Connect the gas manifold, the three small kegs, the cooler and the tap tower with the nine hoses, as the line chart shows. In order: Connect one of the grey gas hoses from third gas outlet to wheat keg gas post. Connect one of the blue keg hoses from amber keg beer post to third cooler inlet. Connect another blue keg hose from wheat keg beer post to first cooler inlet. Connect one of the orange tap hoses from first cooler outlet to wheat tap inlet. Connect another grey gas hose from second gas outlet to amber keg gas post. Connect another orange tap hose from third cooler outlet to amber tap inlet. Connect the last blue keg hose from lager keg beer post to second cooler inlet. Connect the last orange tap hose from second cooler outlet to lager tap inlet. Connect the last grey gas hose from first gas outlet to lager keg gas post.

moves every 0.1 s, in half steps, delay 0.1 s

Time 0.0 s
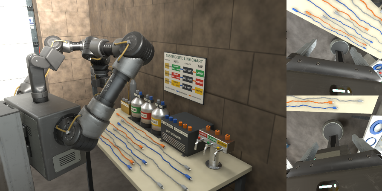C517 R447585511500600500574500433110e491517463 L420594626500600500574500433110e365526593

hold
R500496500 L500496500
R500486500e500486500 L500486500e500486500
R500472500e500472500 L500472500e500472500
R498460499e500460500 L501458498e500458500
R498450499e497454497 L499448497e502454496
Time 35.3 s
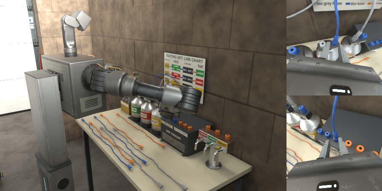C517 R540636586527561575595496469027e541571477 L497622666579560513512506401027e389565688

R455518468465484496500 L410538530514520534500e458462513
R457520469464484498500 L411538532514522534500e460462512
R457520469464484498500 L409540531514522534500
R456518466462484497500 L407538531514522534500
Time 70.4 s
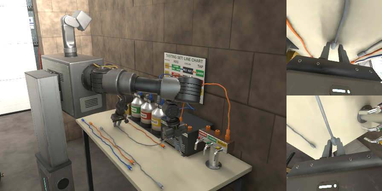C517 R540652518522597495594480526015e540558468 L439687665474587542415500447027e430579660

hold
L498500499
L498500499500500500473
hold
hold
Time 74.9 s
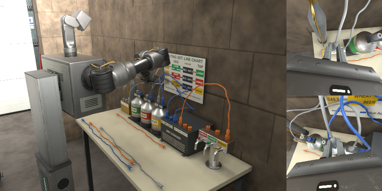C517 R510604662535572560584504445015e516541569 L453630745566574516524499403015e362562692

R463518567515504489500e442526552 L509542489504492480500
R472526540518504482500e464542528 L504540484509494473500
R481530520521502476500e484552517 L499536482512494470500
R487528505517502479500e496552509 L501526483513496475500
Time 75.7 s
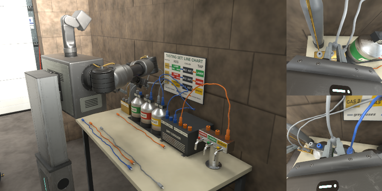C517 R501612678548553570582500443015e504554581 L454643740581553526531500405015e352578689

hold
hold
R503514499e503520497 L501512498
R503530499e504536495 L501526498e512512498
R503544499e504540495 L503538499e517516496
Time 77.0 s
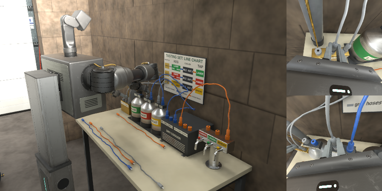C517 R501622677549552570582501443015e505563579 L455652740581553526531500405015e356583688

hold
hold
R500516500 L500516500
R500526500 L500526500
R500536500 L500534500
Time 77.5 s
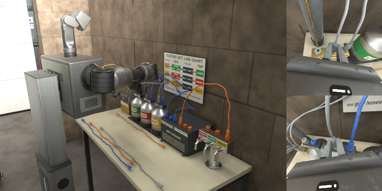C517 R501623677549551571582501443015e504564579 L455654740581552526531500405015e357585687

R502538501 L500536500499500502500
R502538501 L500538500
R502532501 L500532500
R502512501 L500512500
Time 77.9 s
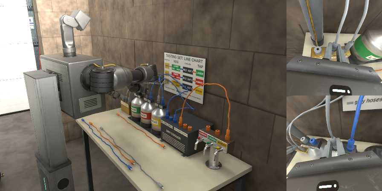C517 R501625677550549571582501443015e504565579 L455655740582550527531500405015e358587687

R502498501 L500498500
R502496501492500503500 L500494500
R502496501
hold
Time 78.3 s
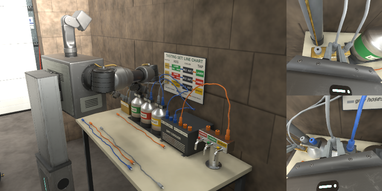C517 R501625677549553569582500443015e505565579 L455655740581553526531500405015e356585687

hold
R502496501500500500512 L500494500500500500512
hold
hold
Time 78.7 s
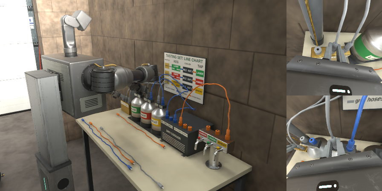C517 R501625677548554569582500443016e504565579 L455654740581553526531500405025e357585687

hold
hold
hold
R497496492e498492499 L493498497501500503500
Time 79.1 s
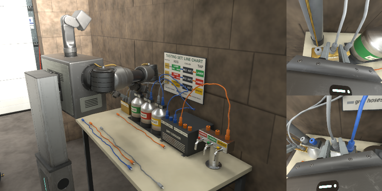C517 R501624678549553569582500443027e504565579 L455654740581553526531500405027e356585687

R488488482498498499500 L482490492503502503500
R480484464492494499500 L468482484503506508500
R473484445484488498500 L454480476507512514500
R475496431476484496500e524484484 L451486471510516522500
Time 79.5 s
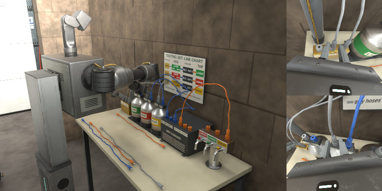C517 R499623673547555569583498445027e506563579 L451652739579555525528502404027e353582688

R480512424471480497500e527486481 L459498468511520526500
R487528423467480497503e525488482 L468510467511524531500e492460508
R492534421465478496500 L473516467513524531500e501464507
R492534421465478496500 L474516468513524531500
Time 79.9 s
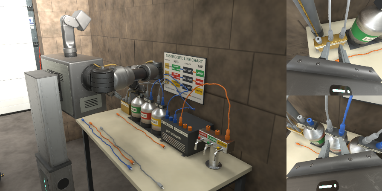C517 R495625658540567563590486458030e511560575 L443652732571567519513514402027e347575689

R492534421464478498500 L473516467513524531500
R490534420464478498500e519486486 L470516468513524531503
R490534420465478496500e509462495 L472516469515524532500
R492536421465476496503e504450495 L474516470513524531500
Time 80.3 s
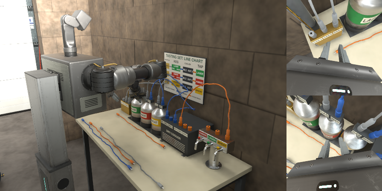C517 R493631643532580551594477477030e515558571 L437655726559579516493524403027e348569690

R496536422463476495500e500450496 L477514473513522531500
R505538426462476497500e507472494 L481516477512522533500e530480506
R518538432464478498500e511490489 L492516482515524532500e549482507
R528542438464478498500 L500516489515524532500
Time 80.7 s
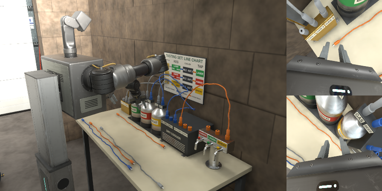C517 R493639627527590534596471501033e517550570 L432659721541590516469530410030e354565691

R535548441465478496500 L506518492515524532500
R538546444465476496500 L509516495513522531500
R540544445467478497500 L510516496513522531500
R540544445467478497500 L509516495513522531500
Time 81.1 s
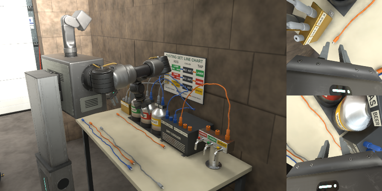C517 R499647617525595518593471521033e519552568 L434662720526595519452530418030e363563692

R540544445465478496500 L510516496515524532500
R540544445465476496500 L510514496515524532500
R540542445467478497500e496516505 L510516498515524532500
R540542445467478497500e492516508 L508514497513522531500e583500483
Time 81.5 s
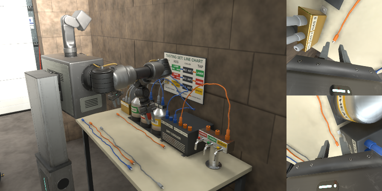C517 R507656606526597500588476542033e520556567 L436665719509596525433524430030e378563691

R539540447467478497500 L508514497513522531500
R539542447465476496500 L510512498515522532500
R539544447465476496500 L510518498515524532500e572532472
R533548457467478495500 L507526499514522530500
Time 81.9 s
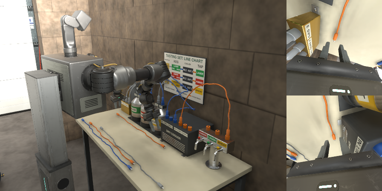C517 R516666594530593479578488561033e517562569 L438668718491593536417513445030e397565685

R525554467469480496500 L504540500512522529500
R515552480474482496500 L502544501512518524500e553552466
R506542490482486497500 L500538500509514519500e536548472
R502526496490492498500 L498524499506508511500e520534482
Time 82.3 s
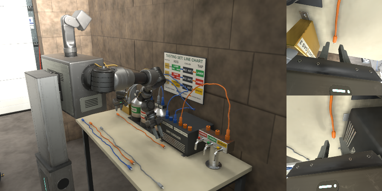C517 R520675590535588468570498571033e512570573 L438675719481588543410502456030e406572680

L498512499
R500502500498500499500
hold
R500500500
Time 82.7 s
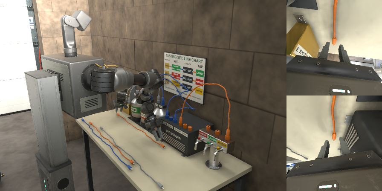C517 R520677589536587466569500573033e509573575 L438678718479587545409500458030e408577678

R501502498
R507512494 L498510506
R512522488 L495522513
R516532483 L490532518
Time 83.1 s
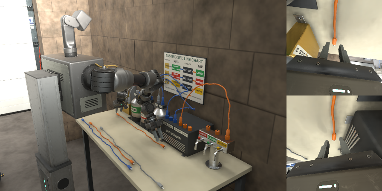C517 R521679589536587466569500573033e509574574 L438679719479587545409500458030e408577678

R517536481 L490534520500498500500
R514530486 L491530516
R511522489 L495522513
R506516492 L496516509e496520494
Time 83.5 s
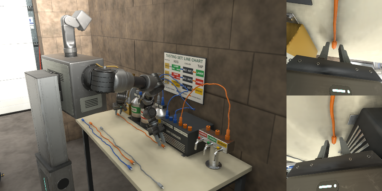C517 R524685586536587465569500573033e510579572 L436685723479587545410500457030e409583676

R505512493 L495512507e493518497
R503508497 Le492512499
hold
hold
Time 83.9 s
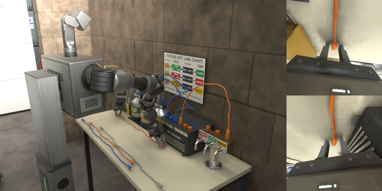C517 R525687585537587466569500573033e510581572 L435687724479587545410500457030e408586675

R500500500500500500467 L502500501500500500470
hold
hold
hold
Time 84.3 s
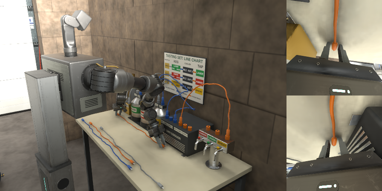C517 R525687585537586466569500573021e510581572 L435687724479587545410500457019e408586675

hold
hold
hold
hold
R499484502504502502500 L501484498499498497500
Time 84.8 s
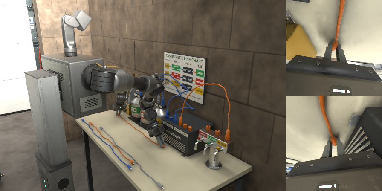C517 R525687585537587466569500573015e510581572 L435687724479587545410500457015e408586675

R499464502507504503500 L500464494497494492500
R497434501517508505500 L497434486492488484500
R497414497524514506500 L492414473490484478500
R494402489529516508500 L482402456487482473500
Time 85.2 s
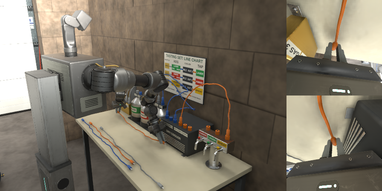C517 R524679585534590471571495570015e515574569 L435679722483590541412505453015e403580680

R493400480529518508500 L471400440486480470500
R494400474531518509500 L462402434484478470500e384432540
R492402473531520509500 L461402432482478471500e386440528
R492404473530518510500 L462404430482478471500e388446518
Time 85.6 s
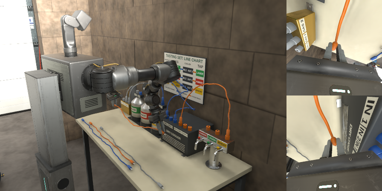C517 R523659581527595487580485559015e530557554 L430659711497595532422518440015e382566690

R494404474530518510500 L462404430482478471500e390450510
R496402474533518509500 L461404432484478472500
R494402472531518509500 L461402432484478470500
R496404474531518509500e520440394 L465404433484478472500e402450492
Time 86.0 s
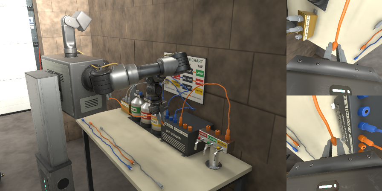C517 R522640576521598506587479544015e539544534 L422640698512597523436525428015e360556692

R495412476528518510500 L467412439485480474500e411454485
R497432481523514507500 L475432451487484479500
R499456487514508504500 L482456466491490485500
R502478496 L491478485
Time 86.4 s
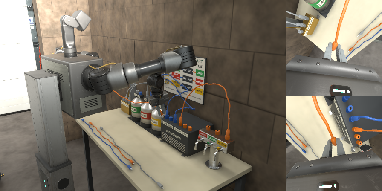C517 R521624571517596521592477531015e543534515 L416624687526595517450528418015e343548690

L497494497
R501500503
hold
R499498497502500501500 L501498498
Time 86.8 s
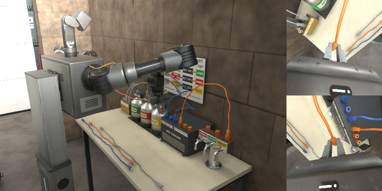C517 R521622572517596522593477530015e543532512 L416623686528595516451528417015e339548689

hold
hold
hold
hold
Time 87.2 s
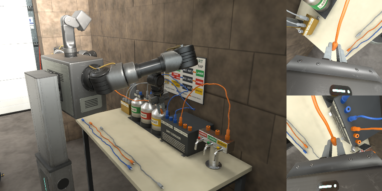C517 R521622571517596523593477530015e543532511 L416623685528595516451528417015e339548689

L501500503
R500500500
hold
L501500498
hold
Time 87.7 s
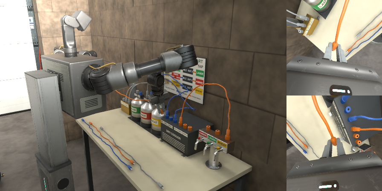C517 R521622571517596523593477530015e543532511 L416623686528595516451528417015e339548689

hold
B499500498
B497500489
B492500472
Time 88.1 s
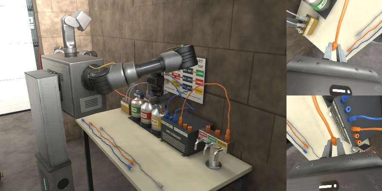C517 R521622571517596522593477529015e543532511 L416623686528595516451528417015e339548689

R500500496 L502498496 B486501454
R501500492 B482501441
B481501436
B481501437
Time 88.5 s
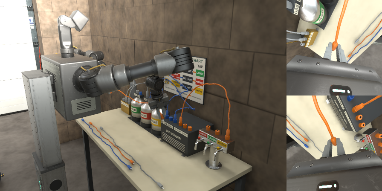C517 R520622545520596520596477514015e531532482 L435623675530595511438528426015e360548692

L499500502 B484501445
B488501461
B493500479
L500502504
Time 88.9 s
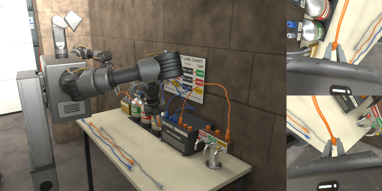C517 R515622526523596517597477502015e520532464 L447623666531595508430528434015e374547692

R500500504 L498502504
hold
hold
hold
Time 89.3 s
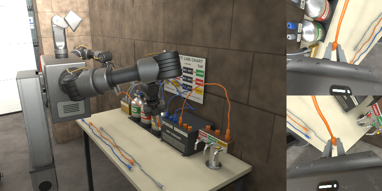C517 R515622527523596517597477502015e518532462 L447623667531595507430528435015e375548691

hold
hold
R516496498502502501500 L513496495498498499500
R536492498506504500500 L531492487495496496500
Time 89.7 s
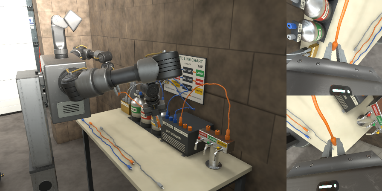C517 R515622526523596517597477502015e518532462 L447623666531595507430528435015e375548691

R566484493513508501500 L558484474490492492500
R592480488517510501500 L578478463487488490500
R610476485519512501500 L595472455484484487500
R617474484519512501500e483512443 L602472454484484487500
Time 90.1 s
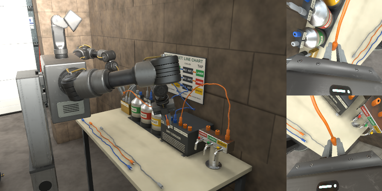C517 R529619525523594524597478495015e517535453 L459620661536593503436527428015e382547691

R618472486519514501500 L604472454484484487500
R618470488520514500500 L600472457484486487500
R616472488520514500500 L600470457483484484500e568488478
R616472486522514500500 L601470455483484484500e566488476
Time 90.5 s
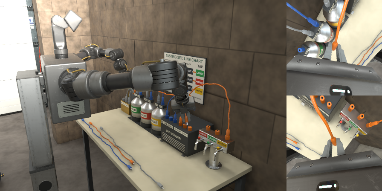C517 R553614522524591533597481483015e514537444 L479614652544590497446523419015e397545688

R616472486521512502500 L602470454484484487500e566498476
R618472486519512501500 L602470454484484487500e568504472
R614472491519514501500 L601472455484484487500e564504470
R606476494519514501500 L600476453484484487500e567502465
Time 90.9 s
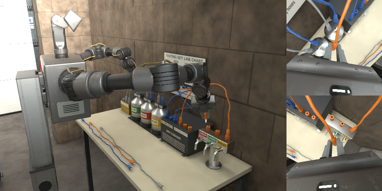C517 R576608519526586543595485473015e515539445 L500608643552585492457518411015e411544682

R583482504517514501500 L591484443484486487500
R557490515515512500500 L586494430486486488500
R526502530513512501500 L576508417489488491500
R507506540512510503500 L572516406490488494500
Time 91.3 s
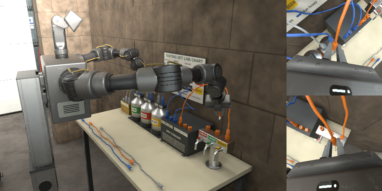C517 R591605521529581550592490463015e517542452 L518606631559580489468511406015e425546675

R497512544509510504500 L569520403490488494500e580520434
R494510545509510504500 L569522401488488493500e577520430
R495512543510510502500 L569522403488490493500
R494510545512508503500 L569522401490490494500
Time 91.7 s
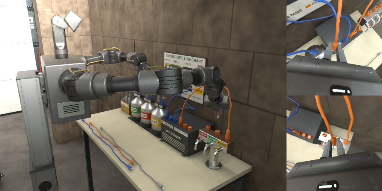C517 R591608529531579554590495456015e519545455 L532610612563577488476505403015e440550662

R495512543512508503500 L569522403490488494500
R497510544512510503500 L569522403489488495500e559526410
R498512542509510504500 L569522403487488495500e554526408
R497510544510510502500 L568520405490488494500e549526403
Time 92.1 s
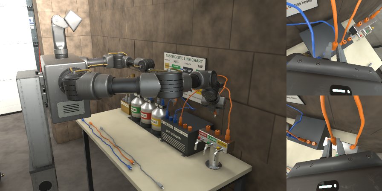C517 R590610538533575557587500450015e520549457 L546615592566574487483498401015e453556645

R495510543510510502500 L568520405490488494500e545528393
R494512541511508500500 L566522408490488492500e538528394
R492518536514508497500e501522498 L556526417495490487500
R490524528517506490500e499534482 L543528433501492481500
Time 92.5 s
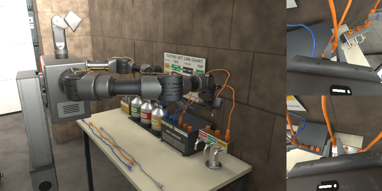C517 R590612546535571560584505445015e521553460 L559619574570570487491491401015e462561625

R487528521521506481500 L524532454506494474500
R485532511521504476500 L507534473512496470500
R484526506517502479500 L499528487511498474500
R488516504513500484500 L497518492508498482500
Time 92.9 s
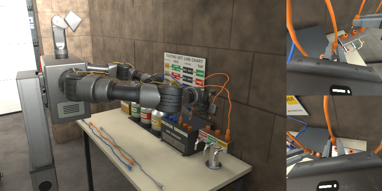C517 R587618550546558567582502443015e519561455 L564626565581558493494497400015e464568615

R495508502 L499510497
L498504499502500496500
hold
hold
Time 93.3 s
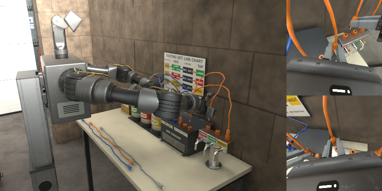C517 R586620550549553570582500443015e518566452 L563628564585553495494500400015e463572614

L500498500
hold
hold
hold
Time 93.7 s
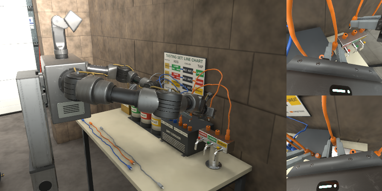C517 R586620550549553570582500443015e518566452 L563628564585553495494500400015e463572614

hold
hold
hold
R497518501 L499518502
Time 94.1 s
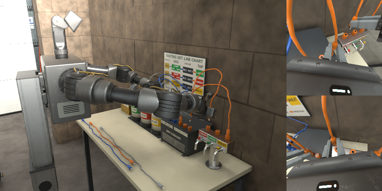C517 R586620550548553570582500443015e518566452 L564628564585553495494500400015e463572614

R497538501 L501536503
R497550501 L502546501
R499548502 L502544501
R499542502 L498542499
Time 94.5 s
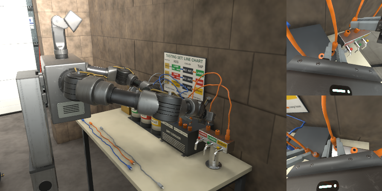C517 R586627550548553570582500443015e518570453 L564634564585553495494500400015e463575613

R497538501e498516510 L497538501e497518486
R498540499 L498536499
R497544501 L500540500
R499538502497500503500 L500538500
